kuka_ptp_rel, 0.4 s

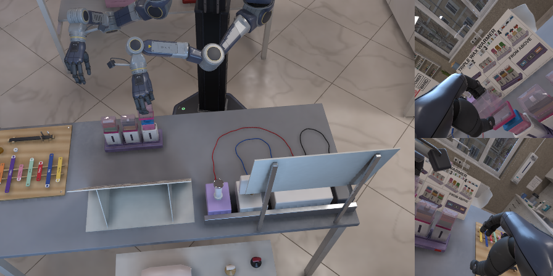R joints 94 62 -49 104 78 -79 -3, 433 -458 272, 30 13 -94, 95 -4 30, 57, tips 15 11 124, 24 83 126, 6 83 126, -10 41 66, -21 39 59. L joints -37 84 -61 43 10 -102 70, 544 -193 246, 21 21 -96, -95 -17 -25, 31, tips 14 -21 124, 23 -67 125, 6 -67 125, -10 -42 56, -22 -42 51. Torso joints 557. Base. Camera 1499 183 1520, -55 -8 -83, -12 99 -1

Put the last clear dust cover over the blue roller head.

R: GRIP(57.3)
L: PTP_REL {A1 0.15, A2 -1.75, A3 -0.22, A4 0.46, A5 -0.61, A6 0.70, A7 1.12}
L: GRIP(16.9)
